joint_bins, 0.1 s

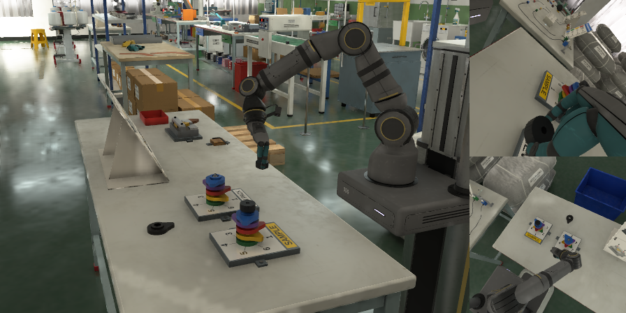R joints 50 24 20 102 29 70 -120, 413 -118 125, 0 0 -100, 24 97 0, 19, tips 13 17 104, 12 58 105, 5 38 53. Torso joints 512. Base. Camera 942 1053 585, -34 -88 -32, -93 36 0

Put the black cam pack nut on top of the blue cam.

120 144 128 99 123 138 136 11 128 128 128 128 128 128 128 128 128 128 128 128 128
